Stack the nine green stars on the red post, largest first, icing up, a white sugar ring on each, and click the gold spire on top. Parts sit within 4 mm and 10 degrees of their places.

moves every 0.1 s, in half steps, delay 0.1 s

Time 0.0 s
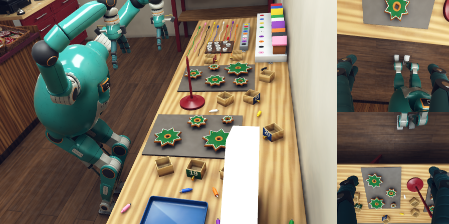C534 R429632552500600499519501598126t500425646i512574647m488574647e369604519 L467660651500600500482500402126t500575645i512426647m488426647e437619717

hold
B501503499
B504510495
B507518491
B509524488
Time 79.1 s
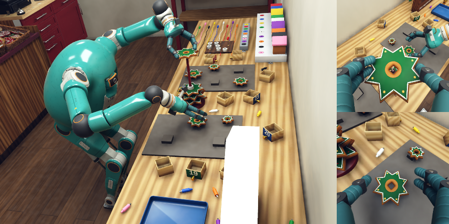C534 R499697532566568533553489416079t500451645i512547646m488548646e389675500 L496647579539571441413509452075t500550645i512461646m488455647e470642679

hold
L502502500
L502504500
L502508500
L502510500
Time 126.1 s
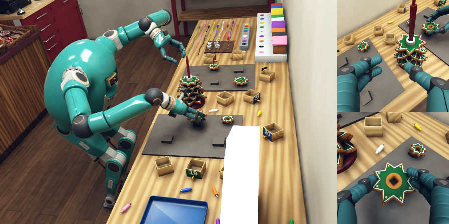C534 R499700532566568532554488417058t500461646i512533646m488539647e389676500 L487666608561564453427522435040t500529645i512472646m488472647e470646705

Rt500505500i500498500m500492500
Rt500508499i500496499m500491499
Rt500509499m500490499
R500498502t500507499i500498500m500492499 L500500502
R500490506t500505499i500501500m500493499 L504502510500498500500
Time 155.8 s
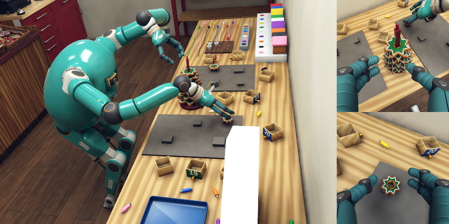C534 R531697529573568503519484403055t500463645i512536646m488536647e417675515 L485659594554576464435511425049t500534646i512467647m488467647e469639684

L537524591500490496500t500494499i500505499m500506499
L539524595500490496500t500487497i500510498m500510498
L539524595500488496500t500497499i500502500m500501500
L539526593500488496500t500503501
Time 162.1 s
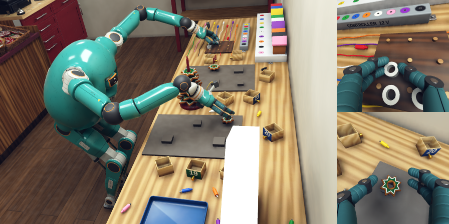C534 R531697529573568503519484403055t500463645i512536646m488536647e417675515 L545707741577564503485522404018t500517645i512485645m488479647e432651760

L498466490t500499500i500498500
L493462478500502500500t500498499i500499500m500504499
L487462458500506500500
L480462439500510500500m500503499
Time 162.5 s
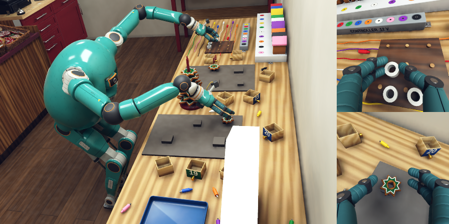C534 R531697529573568503519483403055t500463645i512536646m488536647e417675515 L545701738577564502485522404020t500518645i512483646m488480646e430650760

L476464423500514500500t500499500m500502500
L473464415500514500500
L473464411500514500500
L473466407500516500500
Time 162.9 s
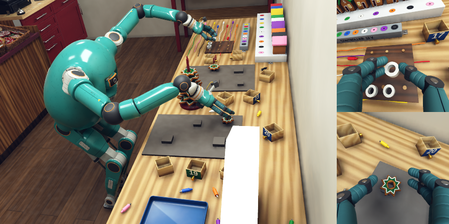C534 R531697529573568503519483403055t500463645i512536646m488536647e417675515 L539692722577564495476522405020t500518645i512483646m488479647e430648760

L471466407500516500500t500499500i500499501
L471466409500516502500
L471466409500516502500
L473466409500516500500e529500481
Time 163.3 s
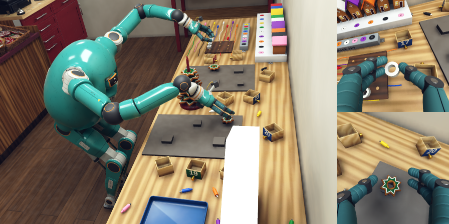C534 R531697529573568503519483403055t500463645i512536646m488536647e417675515 L533685702575564487465522409021t500519646i512482647m488480647e433648759

L473466409500516500500
L471464409500514500500
L471466407498514500500
L473466407498516500500
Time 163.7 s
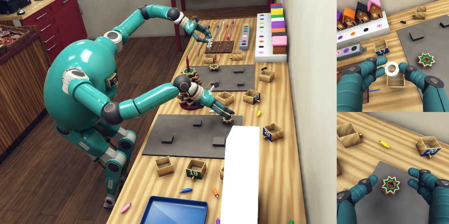C534 R531697529573568503519483403055t500463645i512536646m488536647e417675515 L527677681573564478455522414021t500519646i512482647m488480647e441649754

L473466409500516500500
L471464409500516500500
L471466409500516500500e544494451
L473464407500516500500e544488445
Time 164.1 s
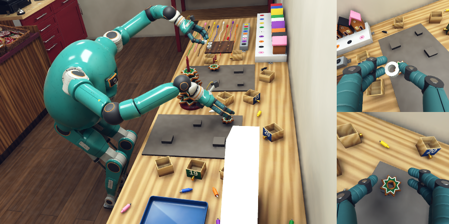C534 R531697529573568503519483403055t500463645i512536646m488536647e417675515 L520669660570564469445522420021t500519646i512482647m488480647e451650745

L473466409500514500500
L471468409500514500500
L471466409498516500500
L473464409498516500500
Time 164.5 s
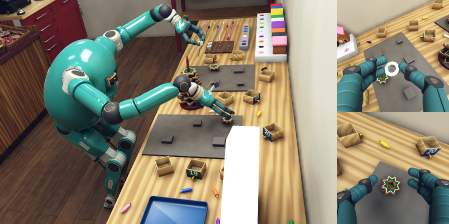C534 R531697529573568503519483403055t500463645i512536646m488536647e417675515 L514662640566564462436522427021t500519646i512482647m488480647e461648731

L473466409500516500500
L471466409500514500500
L471466407500514500500e518472423
L471466409500516500500e512470424
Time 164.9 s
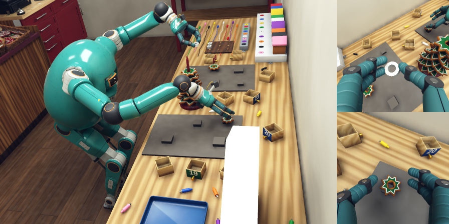C534 R531697529573568503519483403055t500463645i512536646m488536647e417675515 L507654619561564454428522435021t500519646i512482647m488480647e467645715

L471466411500516500500e510478424
L473468411498514500500
L475472415498510498500
L475478419500508498500
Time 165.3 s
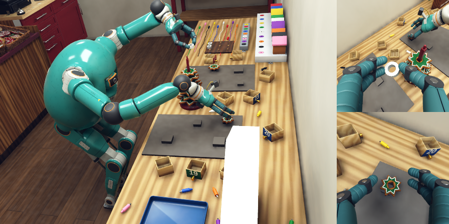C534 R531697529573568503519483403055t500463645i512536646m488536647e417675515 L501647599555565447421521443021t500519646i512482647m488480647e469639698

L478486429500506500500
L482496445
L487504460
L493510476
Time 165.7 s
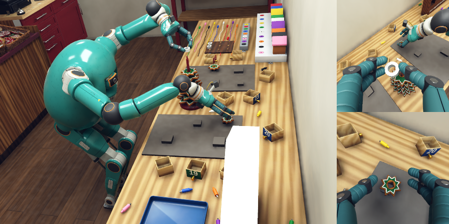C534 R531697529573568503519483403055t500463645i512536646m488536647e417675515 L496643583553565445418522447021t500519646i512482647m488480647e468636683

L496512488
L500510496
L500506498
hold
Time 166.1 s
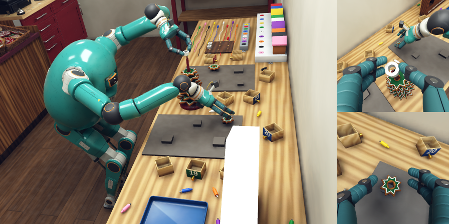C534 R531697529573568503519483403055t500463645i512536646m488536647e417675515 L495646579553564445418522446021t500519646i512482647m488480647e468637680

hold
hold
L502502502
L502506502
L502510500
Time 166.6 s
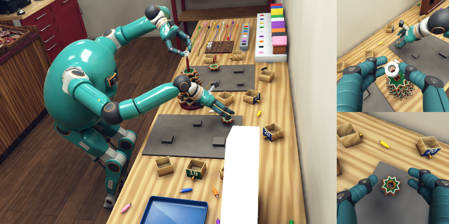C534 R531697529573568503519484403055t500463645i512536646m488536647e417675515 L495646580553564445418522446021t500519646i512482647m488480647e468637680

L502514500
L502518500
L502520500
L502528500
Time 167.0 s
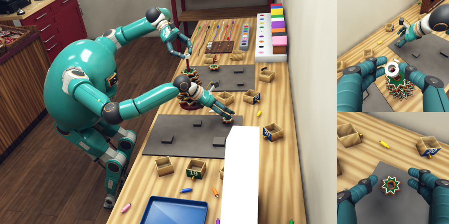C534 R531697529573568503519484403055t500463645i512536646m488536647e417675515 L496650579553564445418522446021t500519646i512482647m488480647e469639681

L500538500
L500548500
L500554500
L500546500
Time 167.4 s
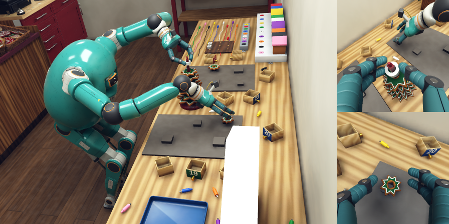C534 R531697529573568503519484403055t500463645i512536646m488536647e417675515 L496659579553564445418522446021t500519646i512482647m488480647e470643682

L500534500
L500520500
L500512500
hold
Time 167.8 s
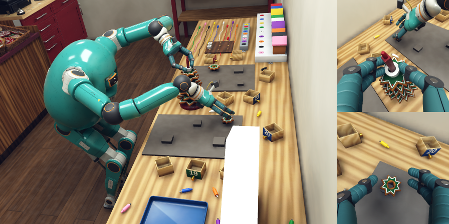C534 R531697529573568503519484403055t500463645i512536646m488536647e417675515 L496665580553564445418522447021t500519646i512482647m488480647e472647683

hold
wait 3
L500498500
hold
hold
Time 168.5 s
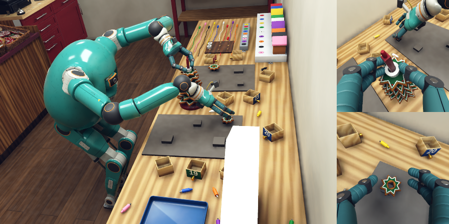C534 R531697529573568503519484403055t500463645i512536646m488536647e417675515 L496666580553564445418522447021t500519646i512482647m488480647e472647683

hold
Lt500499500m500501500
L500502500t500499500m500500501
Lt500502500i500498500m500498500
Lt500503500i500497500m500497500
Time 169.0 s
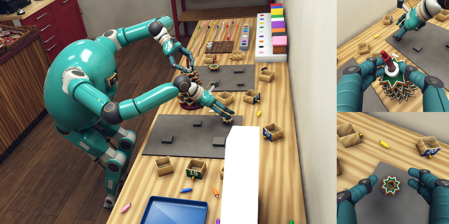C534 R531697529573568503519484403055t500463645i512536646m488536647e417675515 L496666580553564445418522447021t500519646i512482647m488479647e472647683

Lt500505500i500495500m500496499
L500498500t500509500i500491500m500492500
L498494500t500516500i500484500m500485500
L496490502t500517500i500483500m500485500
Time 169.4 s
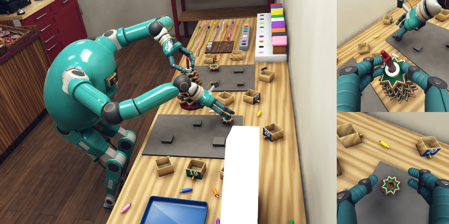C534 R531697529573568503519484403055t500463645i512536646m488536647e417675515 L496665580553564445418522447035t500526646i512475647m488473647e472647683

L490486510t500512499
L485482518
L479480531500498500500
L479482543
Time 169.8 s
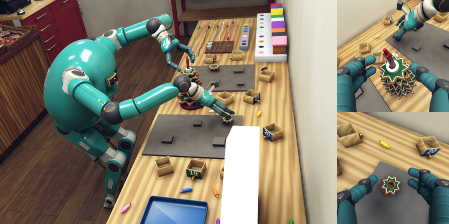C534 R531697529573568503519484403055t500463645i512536646m488536647e417675515 L493662582553564445418522446063t500541645i512461647m488461647e471646685

L492488554500496502500
L508498564500492502500
L528508573500490502500
L544514579500488504500
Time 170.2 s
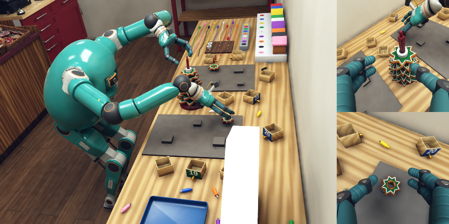C534 R531697529573568503519484403055t500463645i512536646m488536647e417675515 L493660595555564447421521443064t500541645i512460647m488460647e471644695

L553518580500486504500
L555524580500486504500e488514568
L550534576500486504500e486514562
L548542573500484504500e486520558
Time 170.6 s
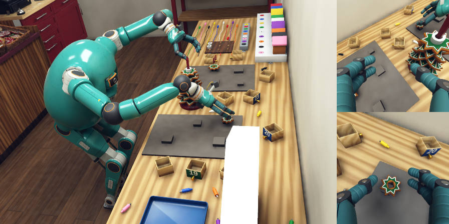C534 R531697529573568503519484403055t500463645i512536646m488536647e417675515 L504665613559566453427519435064t500541645i512460647m488460647e469648710

L546550569498486502500e486526552
L546558567500486502500e486528552
L544562567500486502500e483522549
L544562565498486504500e479526547
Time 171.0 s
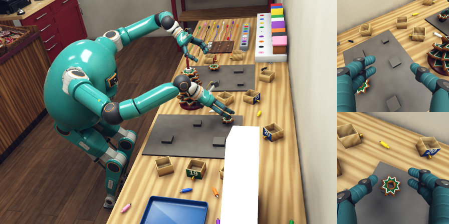C534 R531697529573568503519483403055t500463645i512536646m488536647e417675515 L515677629562567459434517427064t500541645i512460647m488460647e466653723

L542558565498486504500e481524541
L542554563500488502500
L540550561500492500500
L538544557500494500500
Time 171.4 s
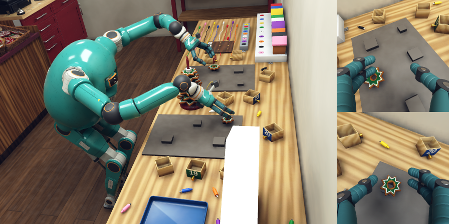C534 R531697529573568503519484403055t500463645i512536646m488536647e417675515 L524690643564568465441515421064t500541645i512460647m488460647e462658732

L534532549
L527524541
L519516529
L511510518
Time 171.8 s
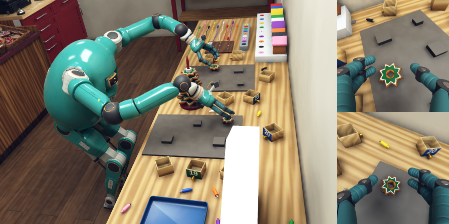C534 R531697529573568503519484403055t500463645i512536646m488536647e417675515 L531696653565568466442515420064t500541645i512460647m488460647e458661738

L504506506
hold
hold
L500502500
L500508500
